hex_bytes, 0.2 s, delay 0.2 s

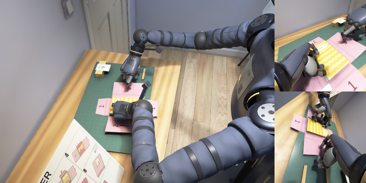R -33 837 834, -4 100 -6, -46 -7 -89, 26, tips 17 18 106, 16 75 107, 6 43 74, -10 40 66, -22 39 60. L -56 849 669, 14 90 40, 94 0 -33, 25, tips 17 -19 106, 17 -75 107, 6 -43 74, -10 -40 66, -21 -39 60. Base. Camera 872, -1 73 68, 100 1 0

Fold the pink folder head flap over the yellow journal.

80580987E800800800BA2800800800800800800800800800800800800800800800800800800800800800B84800800800800800800800800800800800800800800800800800800
